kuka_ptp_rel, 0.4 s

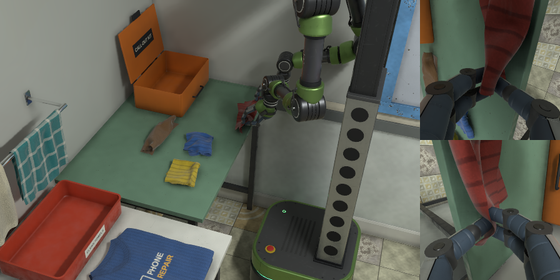R joints -5 -31 104 0 -68 5, 344 -206 54, 70 0 -71, 71 0 70, 0, tips 0 -6 146, 12 5 147, -12 6 148. L joints -55 -13 92 -4 -76 56, 344 -9 55, 70 0 -72, -72 0 -70, 0, tips 0 10 146, 12 -7 148, -12 -5 147. Torso joints 799. Base. Camera -161 1843 1401, 27 -75 -60, -94 -35 1

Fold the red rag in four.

R: PTP_REL {A1 1.17, A2 3.38, A3 3.00, A4 0.30, A5 -8.67, A6 -1.31}
R: GRIP(0.6)
L: PTP_REL {A1 5.46, A2 1.76, A3 3.33, A4 2.36, A5 -6.19, A6 -6.12}
